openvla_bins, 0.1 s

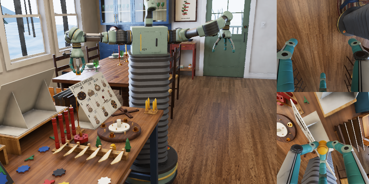R -394 -137 1636, 0 97 26, -28 -25 93, 25, tips 0 -21 146, 17 10 147, -18 10 146. L 652 -320 1906, 4 96 28, -99 6 -8, 142, tips 0 82 147, 71 -41 147, -71 -41 147. Base. Camera 672, -3 -95 -30

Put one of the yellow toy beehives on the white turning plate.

142 139 121 128 125 128 18 128 128 128 128 128 128 128 128 128 128 128 128 128 128 128 255 128 128 128 128 128 128 128 128 128 128 128 128
